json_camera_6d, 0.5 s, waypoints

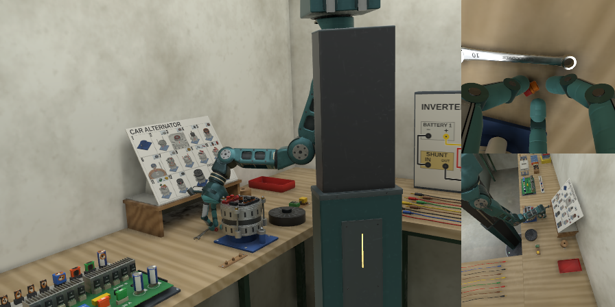R -49 254 1609, 5 97 23, 74 -19 64, 22, tips 0 -20 153, 16 9 152, -16 9 152. Base. Camera 552, -6 -98 -18
{"arm": {"position": [-0.049, 0.254, 1.609], "rotation": [-0.667, -0.137, 0.732, 0.743, -0.189, 0.642], "gripper": 0.022, "thumb": [0.000, -0.020, 0.153], "index": [0.016, 0.009, 0.152], "middle": [-0.016, 0.009, 0.152]}, "base": [0.000, 0.000, 0.000]}

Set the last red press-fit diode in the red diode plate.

{"arm": {"position": [-0.053, 0.255, 1.605], "rotation": [-0.634, -0.102, 0.766, 0.770, -0.165, 0.616], "gripper": 0.022, "thumb": [0.000, -0.019, 0.152], "index": [0.017, 0.010, 0.152], "middle": [-0.016, 0.009, 0.152]}, "base": [0.000, 0.000, 0.000]}
